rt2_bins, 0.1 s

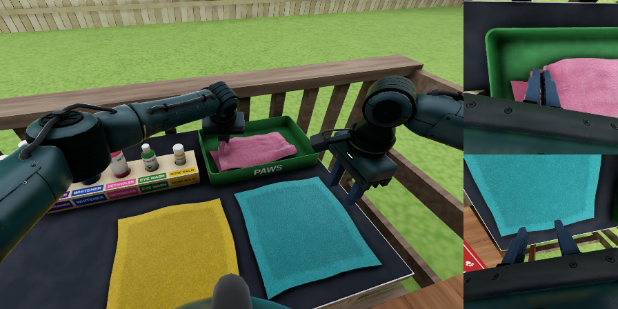R 413 -232 111, 1 0 -100, 97 25 1, 44. L 669 22 50, 45 0 -89, 1 -100 0, 4. Base. Head 0 42. Camera 113 0 482, 74 0 -67, 0 -100 0

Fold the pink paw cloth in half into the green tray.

0 128 128 128 128 128 128 153 128 128 128 128 128 128 246 128 128 128 128 128
